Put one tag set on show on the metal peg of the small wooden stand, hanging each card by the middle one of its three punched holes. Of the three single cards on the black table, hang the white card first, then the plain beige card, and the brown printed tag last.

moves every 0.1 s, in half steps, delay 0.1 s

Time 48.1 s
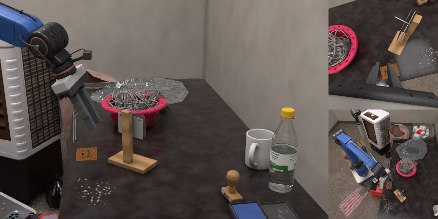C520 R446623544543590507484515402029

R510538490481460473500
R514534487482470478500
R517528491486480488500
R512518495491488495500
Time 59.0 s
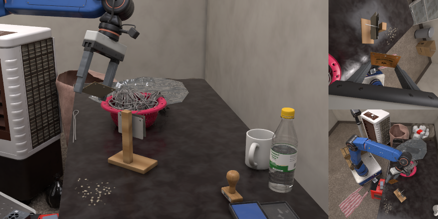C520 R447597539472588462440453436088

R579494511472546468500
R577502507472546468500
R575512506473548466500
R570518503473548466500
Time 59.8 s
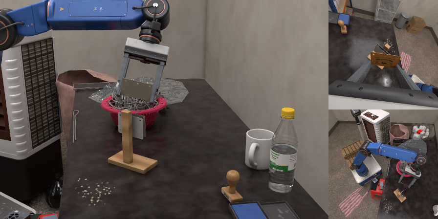C520 R479602541478579443402481511088

R529546482473546471500
R517546478474542473500
R508544477477534480500
R500536479483526486500
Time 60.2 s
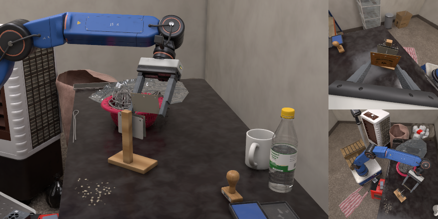C520 R486612538473572436411507544088

R494528483489516491500
R493514489495508497500
R496502495
hold
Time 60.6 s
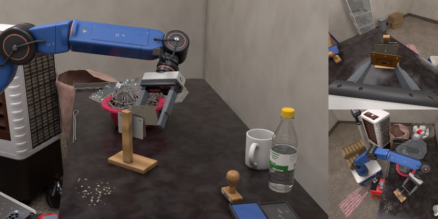C520 R486619534469568433418517555088

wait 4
R497494498
hold
hold
hold
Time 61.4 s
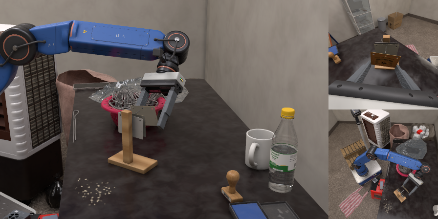C520 R486619534469568433418517555088

R496496495
R493498492
R491498488
R489498487
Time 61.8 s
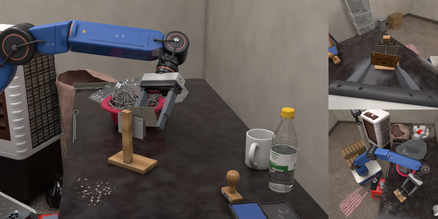C520 R485620532469568433418517555088

R489498487
R490498490
R493496492
R494496494
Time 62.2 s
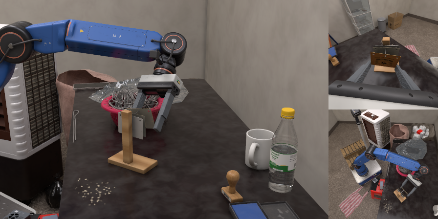C520 R483620530469568433418517555088

hold
hold
hold
R496496495
R493498492
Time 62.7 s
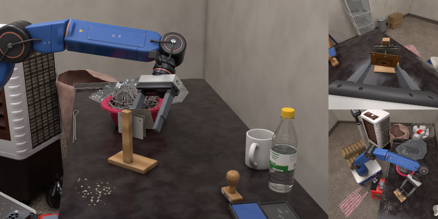C520 R483620529469568433418517555088

R488498484
R486498480
R488496484
R493498489500500500540
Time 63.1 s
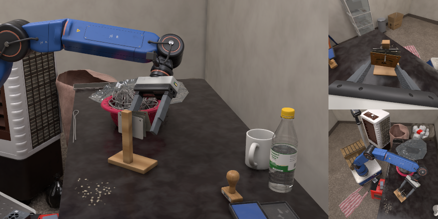C520 R481620527469568433418517555088

R494498494
R497496498
hold
hold
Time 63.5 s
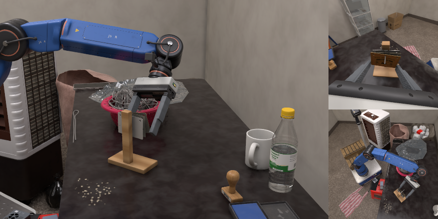C520 R480621525469568433418517555108

hold
hold
hold
hold
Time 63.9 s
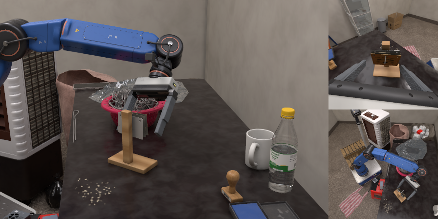C520 R480621525469568433418517555128

hold
R502490508
R506484517
R513474530
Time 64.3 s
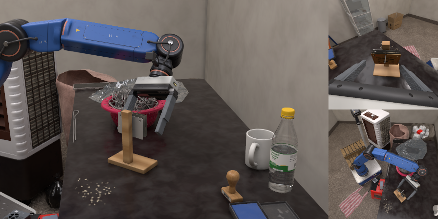C520 R481620526469568433418517555128

R516462541
R516448548
R512440551
R508440546
